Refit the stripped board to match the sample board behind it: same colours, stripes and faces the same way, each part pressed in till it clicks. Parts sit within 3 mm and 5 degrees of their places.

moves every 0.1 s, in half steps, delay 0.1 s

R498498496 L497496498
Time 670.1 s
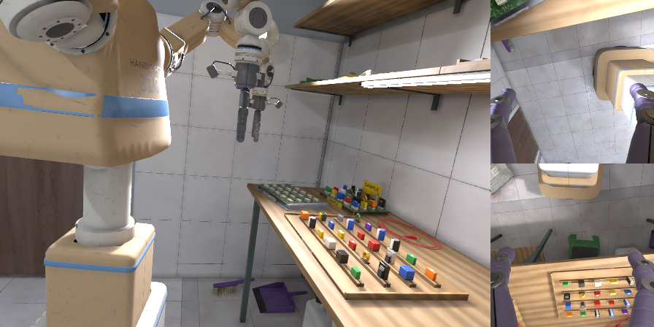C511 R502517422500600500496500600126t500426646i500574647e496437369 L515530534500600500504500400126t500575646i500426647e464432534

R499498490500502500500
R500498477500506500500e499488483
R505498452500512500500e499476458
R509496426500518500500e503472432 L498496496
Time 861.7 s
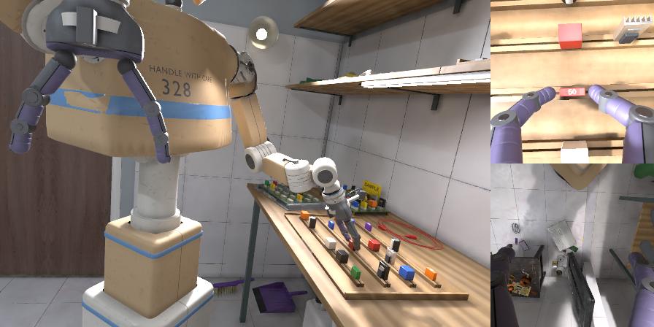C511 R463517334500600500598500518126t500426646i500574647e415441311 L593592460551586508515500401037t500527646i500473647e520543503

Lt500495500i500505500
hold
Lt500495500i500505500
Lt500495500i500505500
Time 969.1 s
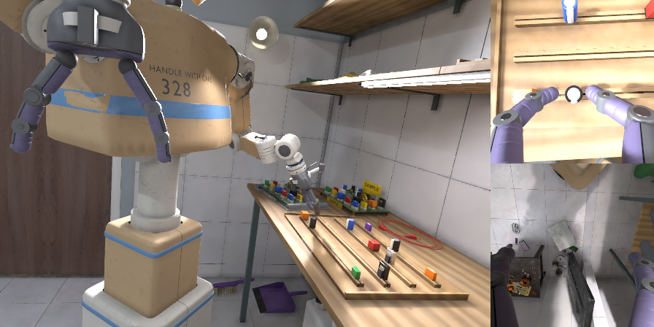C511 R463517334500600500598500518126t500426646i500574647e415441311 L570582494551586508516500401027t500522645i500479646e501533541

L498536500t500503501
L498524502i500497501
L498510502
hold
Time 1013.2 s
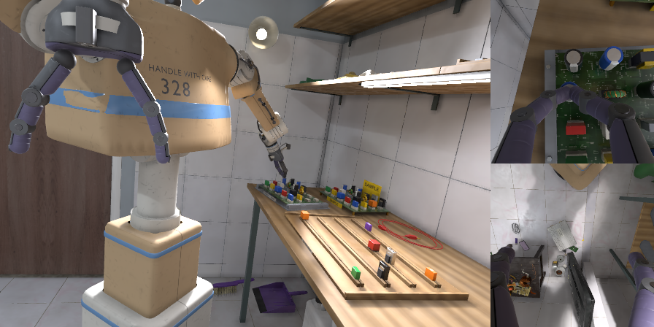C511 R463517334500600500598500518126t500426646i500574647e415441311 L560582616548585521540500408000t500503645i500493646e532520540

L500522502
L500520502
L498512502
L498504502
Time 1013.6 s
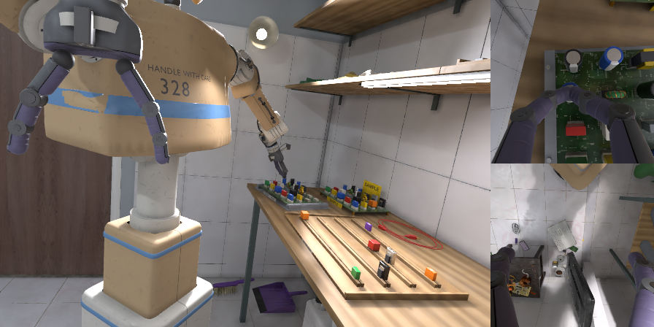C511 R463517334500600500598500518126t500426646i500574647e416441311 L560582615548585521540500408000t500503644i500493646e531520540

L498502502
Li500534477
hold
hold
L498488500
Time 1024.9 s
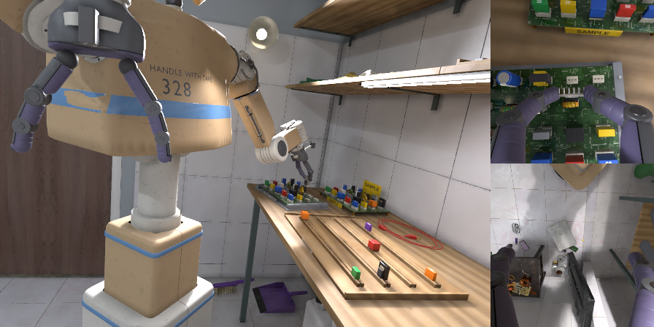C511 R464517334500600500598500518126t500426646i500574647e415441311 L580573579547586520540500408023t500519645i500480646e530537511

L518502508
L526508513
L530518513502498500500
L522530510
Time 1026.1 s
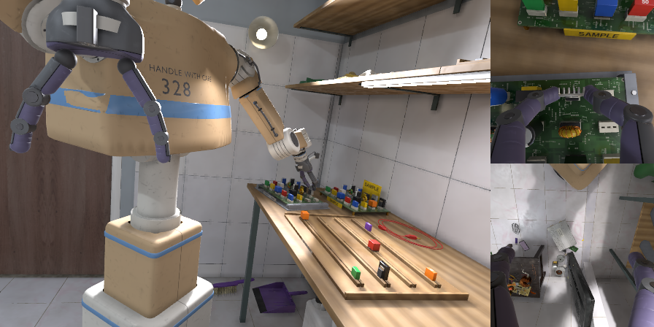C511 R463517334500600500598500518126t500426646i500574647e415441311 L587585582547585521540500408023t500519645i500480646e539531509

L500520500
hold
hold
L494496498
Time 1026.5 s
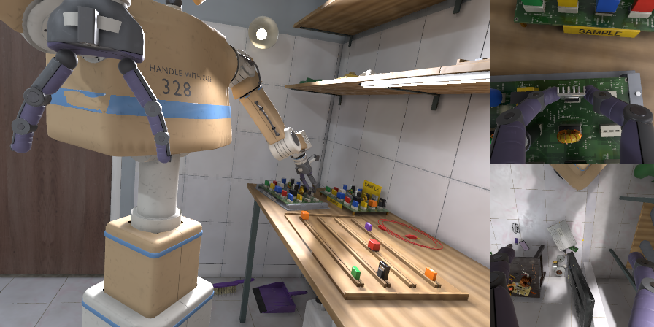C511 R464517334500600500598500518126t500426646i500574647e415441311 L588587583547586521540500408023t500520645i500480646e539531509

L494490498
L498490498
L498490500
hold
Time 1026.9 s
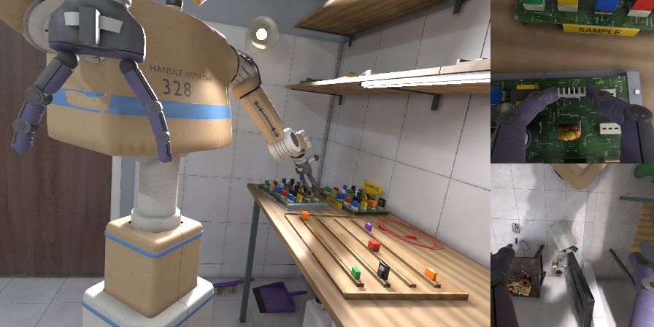C511 R464517335500600500598500518126t500426646i500574647e415441311 L587587582547586521540500408023t500520646i500480646e539531508

hold
L498502500
L500510502
L498512500
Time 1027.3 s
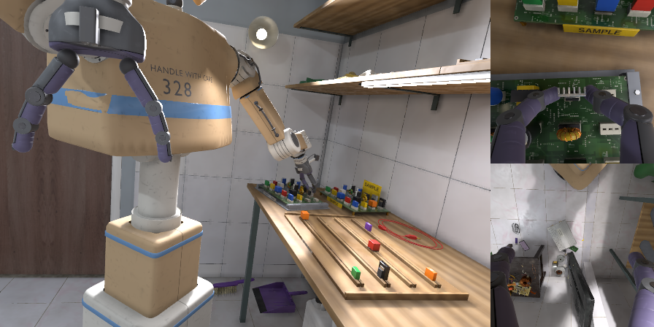C511 R464517335500600500598500518126t500426646i500574647e415441311 L587587582547586521540500408023t500520646i500480646e539531508

hold
L496504498
L496496498
L496494498
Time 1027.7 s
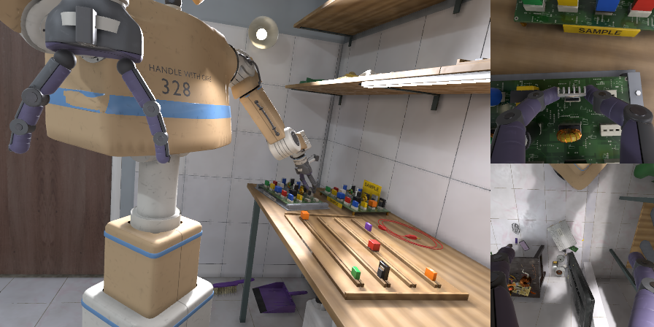C511 R463517334500600500598500518126t500426646i500574647e415441311 L587587582547585521540500408023t500520646i500480646e539531508

hold
hold
hold
L498496500
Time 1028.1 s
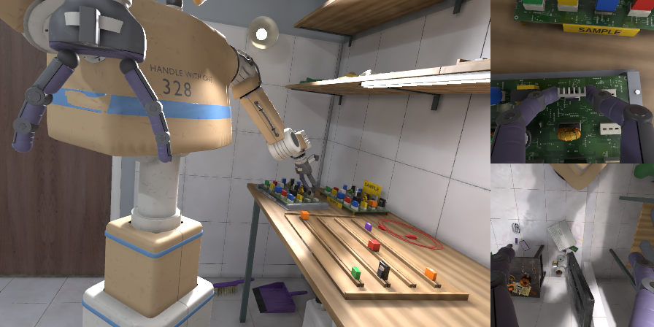C511 R464517335500600500598500518126t500426646i500574647e415441311 L587587582547586521540500408023t500520646i500480646e539531508

Lt500481492i500528487
Lt500493498i500510497
Lt500501500i500499500
Lt500503500i500497500
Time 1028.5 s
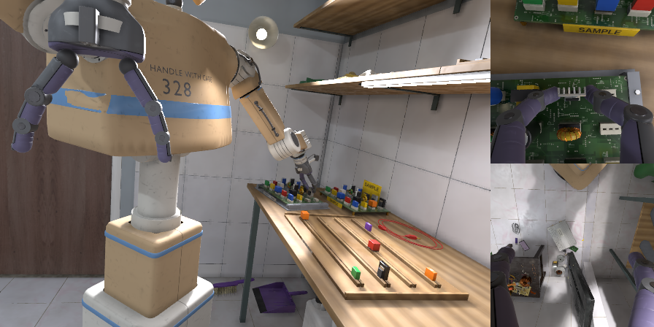C511 R464517334500600500598500518126t500426646i500574647e415441311 L587587582547586521540500408024t500520646i500480646e539531508

Lt500505500i500496500
hold
hold
hold
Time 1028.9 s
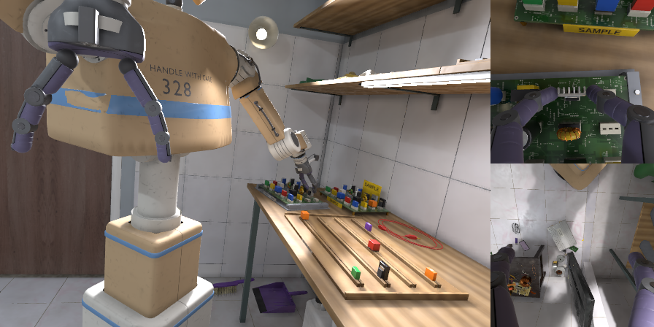C511 R464517334500600500598500518126t500426646i500574647e415441311 L587587582547586521540500408033t500525646i500476646e539531508

L498496500t500501500i500499500
L498484500
L498470500t500503500i500497500
L498450496
L498438488
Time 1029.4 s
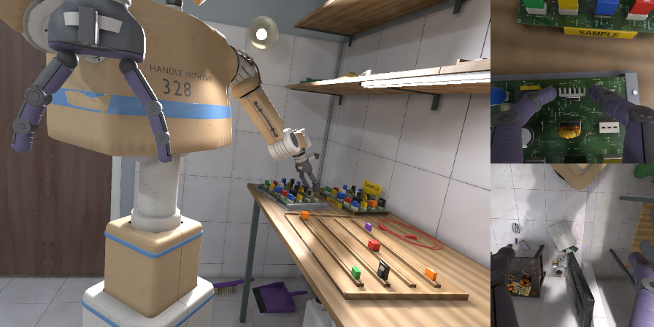C511 R464517334500600500598500518126t500426646i500574647e415441311 L587584582547586521540500408036t500527646i500474646e538532509

L499448464500502500500
L503468440500504500500
L506486414498506500500
L506492398498506500500
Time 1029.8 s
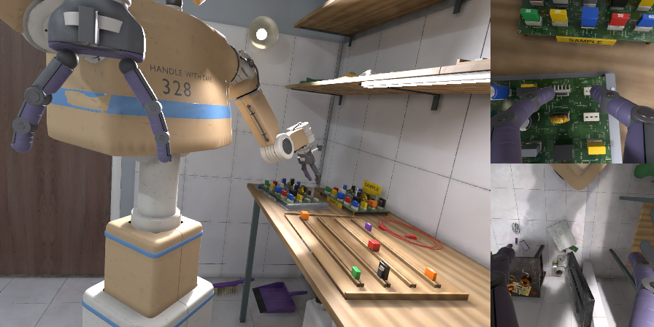C511 R464517335500600500598500518126t500426646i500574647e415441311 L587574575547586521539501408040t500529646i500472646e533536508

L506496392
L508496388498506498500
L508496388498506498500
L508496386498506500500
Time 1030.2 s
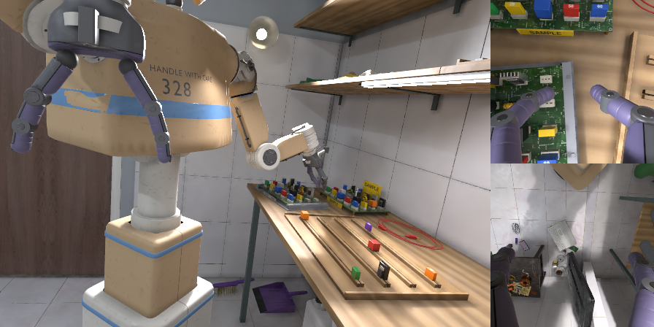C511 R463517334500600500598500518126t500426646i500574647e415441311 L589573554548586519536501407040t500529646i500472646e521543502

L506498388498506500500
L506498390498508500500e457504547
L508498388
L506498388498506500500e499484560
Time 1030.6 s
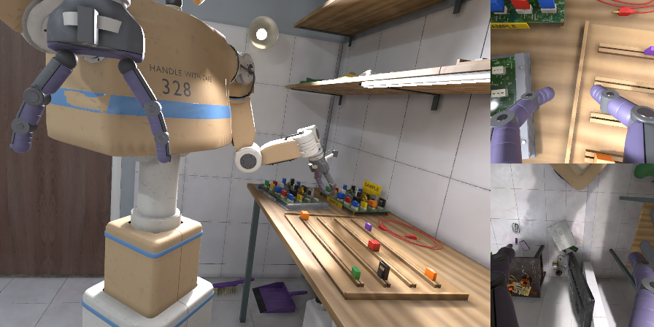C511 R463517334500600500598500518126t500426646i500574647e415441311 L591573530549586518533501405040t500529646i500472646e509546511

L506498386498508498500e523478554
L506496388496508498500e545474539
L506498388496506500500e560472521
L506498388498506500500
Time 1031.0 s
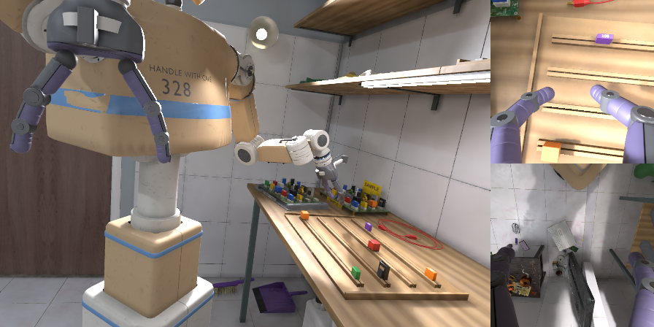C511 R463517334500600500598500518126t500426646i500574647e415441311 L593574506549585516529501404040t500529646i500472646e514540524

L506498390498506500500
L508498392498506500500
L508498390498508500500
L508498386
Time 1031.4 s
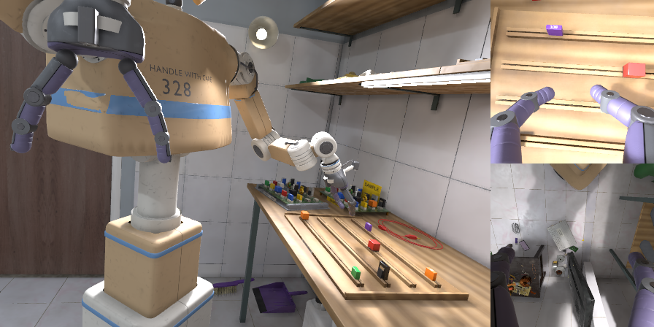C511 R464517334500600500598500518126t500426646i500574647e415441311 L594575483550586514526501403040t500529646i500472646e528535522

L506500390496506500500
L508500388496506500500
L508502390498506500500
L508502392498506498500
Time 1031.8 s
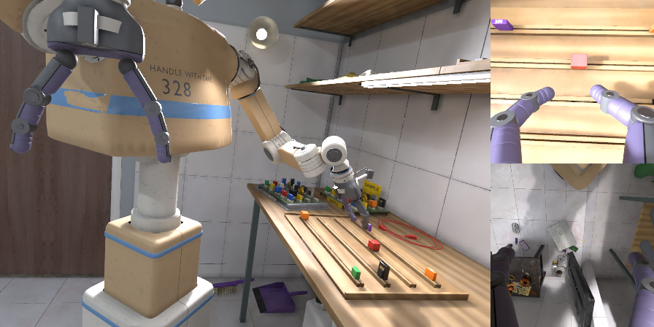C511 R463517334500600500598500518126t500426646i500574647e415441311 L596576459550586512522501402040t500529646i500472646e536534506

L506502390498506498500
L506502394498508500500
L504502406
L503502428500504498500
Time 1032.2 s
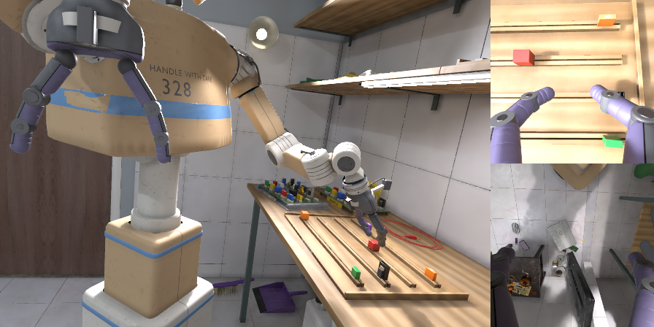C511 R463517334500600500598500518126t500426646i500574647e415441311 L598577436550586510518501402040t500529646i500472646e536533484

L503500452500504498500
L501500472
L500498488
hold
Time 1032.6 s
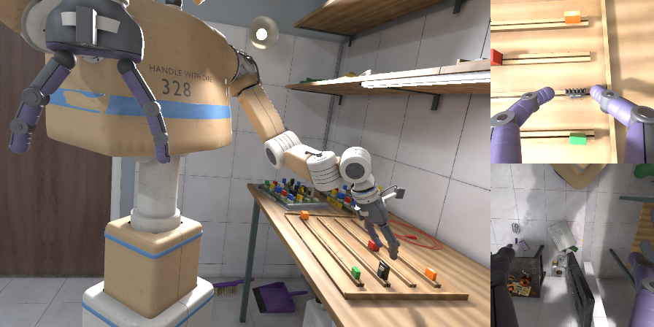C511 R463517334500600500598500518126t500426646i500574647e415441311 L599578424551586509516501401040t500529646i500472646e534531472

hold
hold
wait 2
L502498506
hold
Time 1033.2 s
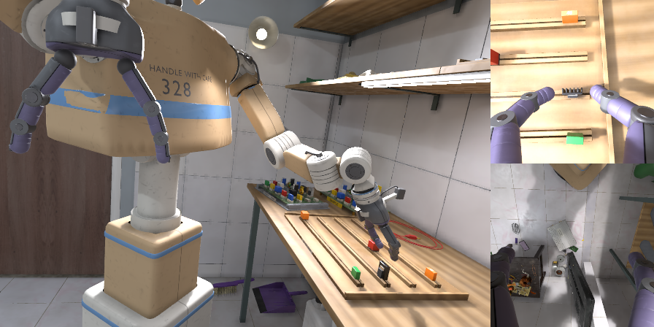C511 R463517334500600500598500518126t500426646i500574647e415441311 L599578423551586508515501401040t500529646i500472646e534531472

hold
hold
L498506502t500497500i500503500
L498516502t500493498i500509498
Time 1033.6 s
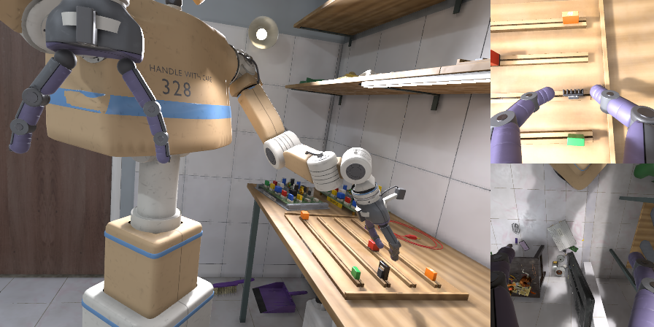C511 R463517334500600500598500518126t500426646i500574647e415441311 L599578424551586508515500401040t500529646i500472646e534531472

L498532502t500497499i500504499
L498540502t500501500i500499500
L498534502
L498520504i500496501
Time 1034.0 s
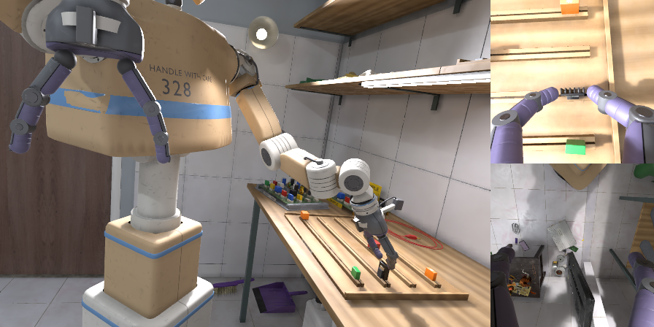C511 R463517334500600500598500518126t500426646i500574647e415441311 L599586423551586509516501401033t500526645i500476646e531532470

Li500498501
L498502504
hold
L498498502t500496500i500505500
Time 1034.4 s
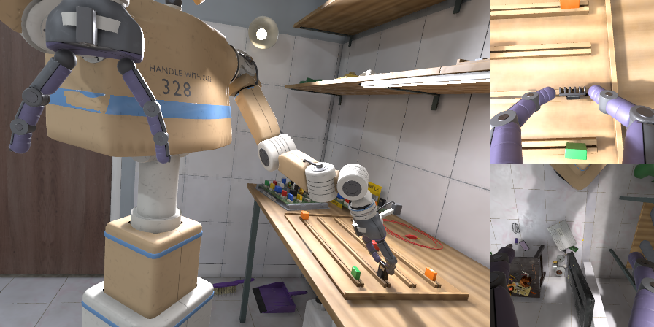C511 R463517334500600500598500518126t500426646i500574647e415441311 L599588424551586508515501401037t500527646i500473647e529533470

hold
Lt500496500i500505500
Lt500496500i500505500
Lt500496500i500505500
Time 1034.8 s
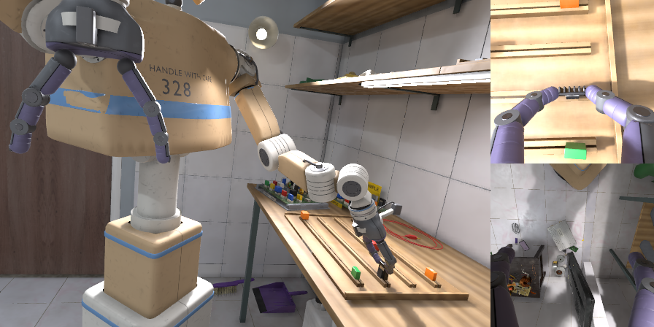C511 R463517334500600500598500518126t500426646i500574647e415441311 L599588423551586508515501401028t500523646i500478647e529533470

Lt500500501i500501500
Lt500491497i500515495
Lt500481492i500528487
L500494504t500474488i500536481
L498484504
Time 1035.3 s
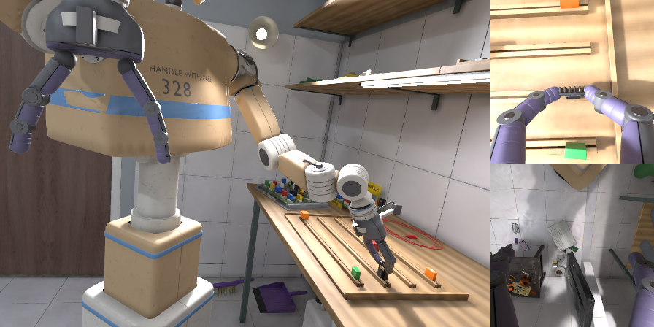C511 R463517334500600500598500518126t500426646i500574647e415441311 L599588423551586508515501401024t500521646i500480646e529533470

L498468502t500475488i500536481
L500446502
L500430508
L499436526
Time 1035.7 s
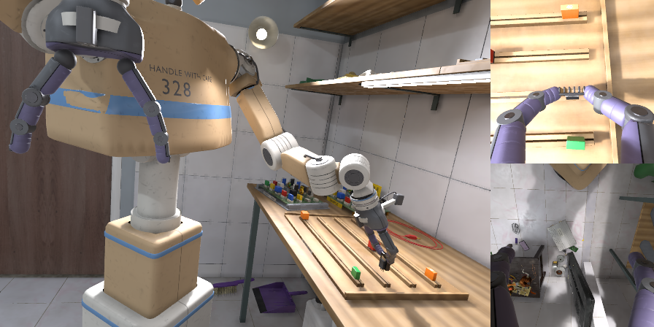C511 R463517334500600500598500518126t500426646i500574647e415441311 L599580424551586508515500401023t500520645i500480646e532532471

L495452548500498500500
L491472576500494502500
L490484600500494502500
L488492612500494500500
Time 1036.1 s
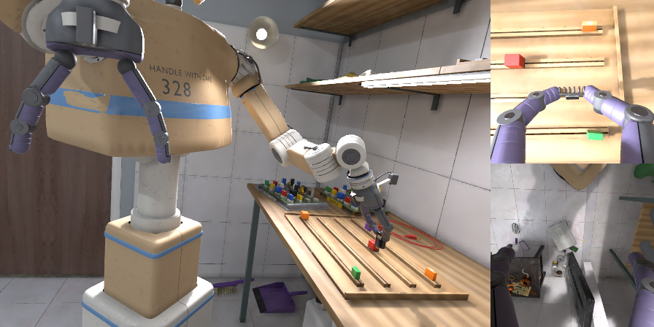C511 R463517334500600500598500518126t500426646i500574647e415441311 L598572435551586509517500401023t500520645i500480646e539531482

L488494614500494500500
L488494616502492502500
L490492614502492502500e484500594
L488494616502494500500e474500591
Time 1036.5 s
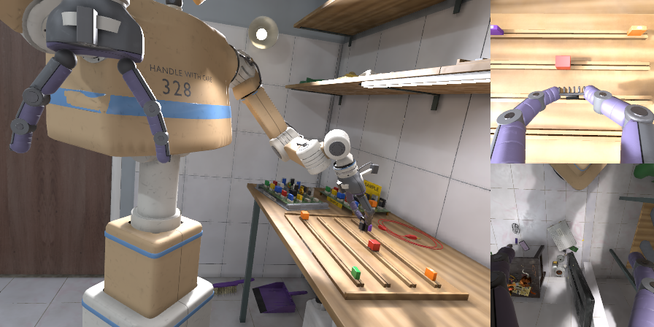C511 R463517334500600500598500518126t500426646i500574647e415441311 L596571458550586511521500402023t500520645i500480646e541530504

L488494614500494500500
L488494614500492500500
L488498610
L490498612502494500500e441514551
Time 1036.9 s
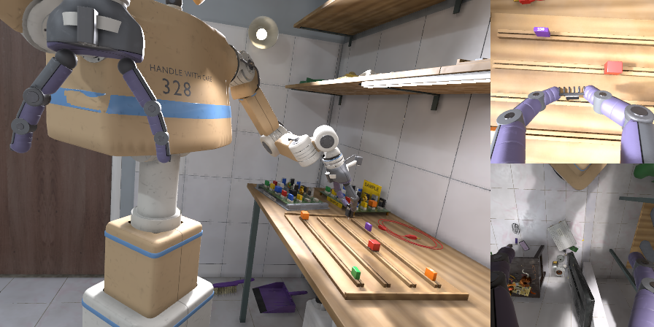C511 R463517334500600500598500518126t500426646i500574647e415441311 L593570482550586512525499403023t500520645i500480646e534530523

L490498612502492500500e427526535
L490498610502492500500e420534514
L490500612502494500500e422538492
L490500614502494498500e429540465
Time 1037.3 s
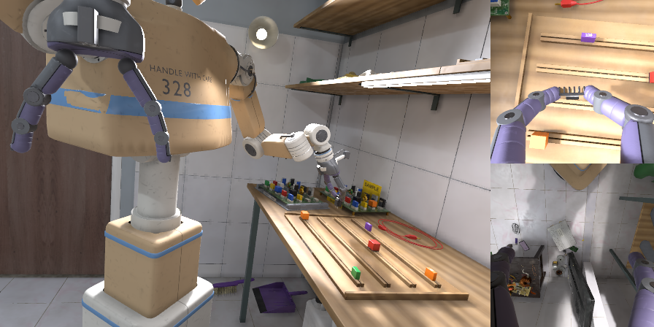C511 R463517334500600500598500518126t500426646i500574647e415441311 L591569505549586514529499404023t500520645i500480646e518535530

L488502618504492498500e443542443
L488504616504492500500e467532433
L488506616504492500500
L488506616504492500500
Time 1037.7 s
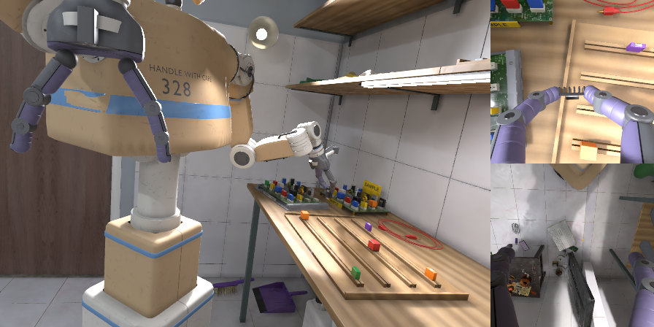C511 R463517334500600500598500518126t500426646i500574647e415441311 L589570529549586516533499405023t500520645i500480646e507544519

L486506614502492500500
L486506612502492502500
L488508608502492502500
L490508596
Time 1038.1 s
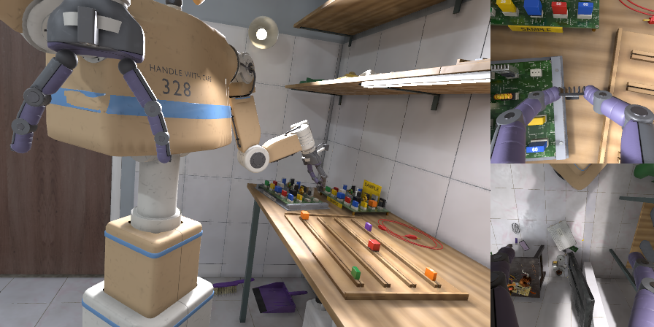C511 R464517334500600500598500518126t500426646i500574647e415441311 L587571553548586519537499407023t500520645i500480646e514545507

L491506576502496500500
L493502556502496500500
L495500532
L496498514
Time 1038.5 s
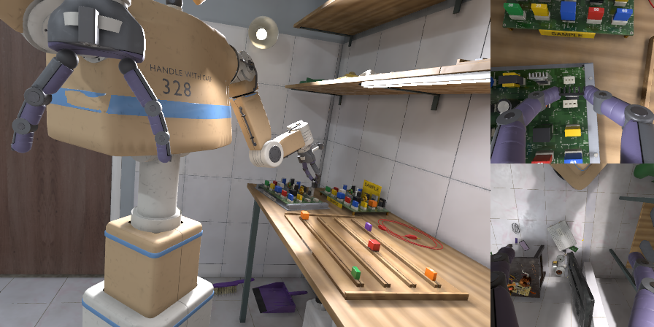C511 R464517334500600500598500518126t500426646i500574647e415441311 L585572568548586520539500408023t500520645i500480646e525541506

hold
hold
hold
hold
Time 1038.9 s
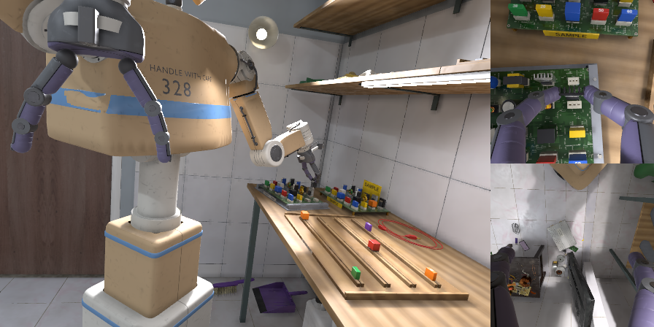C511 R464517334500600500598500518126t500426646i500574647e415441311 L585572569547586521540500408023t500520645i500480646e526540506

hold
L498498498
hold
L496498498
hold
L498498500
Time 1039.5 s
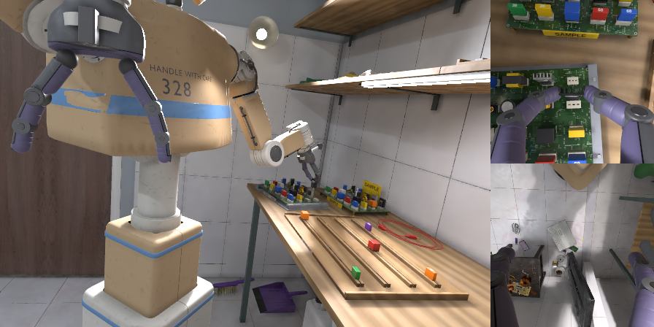C511 R464517334500600500598500518126t500426646i500574647e415441311 L585572568547586521540500408023t500520645i500480646e525540506

hold
L506500504
L516502508
L526508511500498500500
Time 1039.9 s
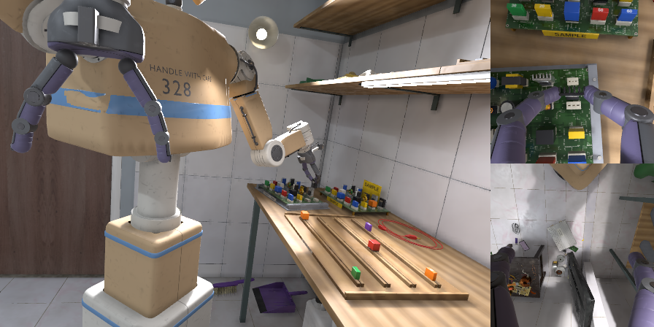C511 R463517334500600500598500518126t500426646i500574647e415441311 L586573569547586520540500408023t500520645i500480646e526540506

L530518515
L522530512
L510540504
L500534500
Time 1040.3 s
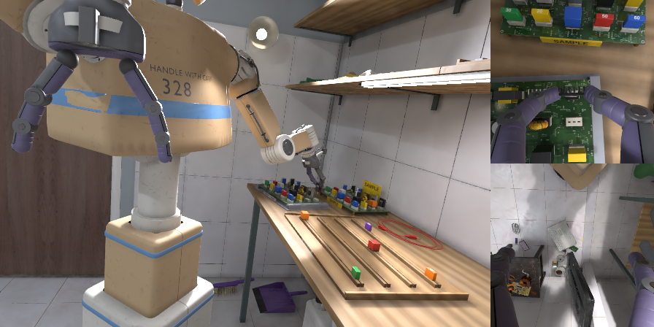C511 R464517334500600500598500518126t500426646i500574647e415441311 L592578571547586520540500408023t500520645i500480646e534536504

L498522498
L496518498
L498516500
L498516500
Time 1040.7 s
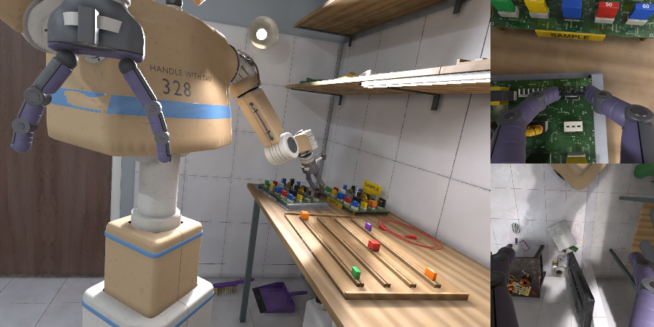C511 R463517334500600500598500518126t500426646i500574647e415441311 L592584571547586521540500408023t500520645i500480646e536534501

L500518500
L500518500
L498518500
L498518500
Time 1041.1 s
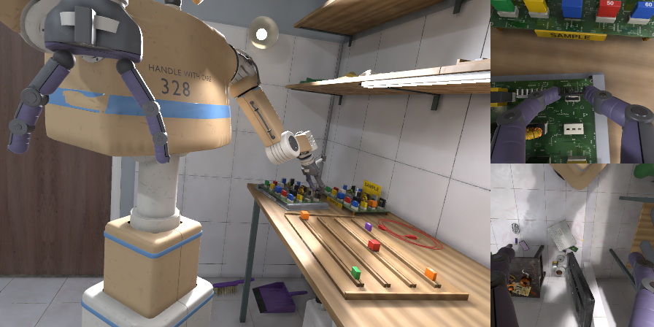C511 R463517334500600500598500518126t500426646i500574647e415441311 L592585571548585522540501409023t500520645i500480646e537533500

hold
L498510500
L496502500
L496500500
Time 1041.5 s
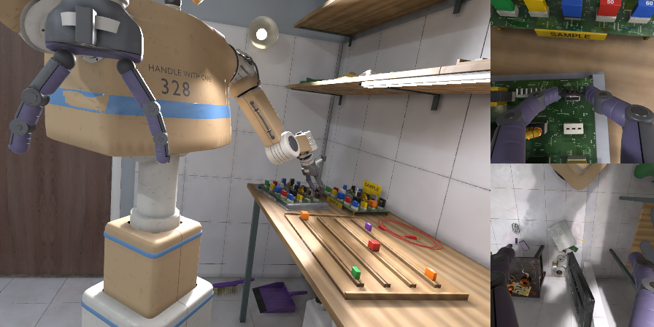C511 R463517334500600500598500518126t500426646i500574647e416441311 L592585571547585522540501409023t500520645i500480646e537534500

hold
hold
L500512502
L502522502
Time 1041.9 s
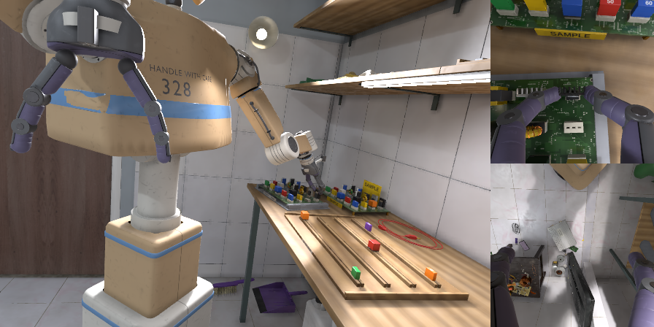C511 R463517334500600500598500518126t500426646i500574647e415441311 L592585571547585521540501408023t500520645i500480646e537534500

L500524500
hold
L498510502
L498494500
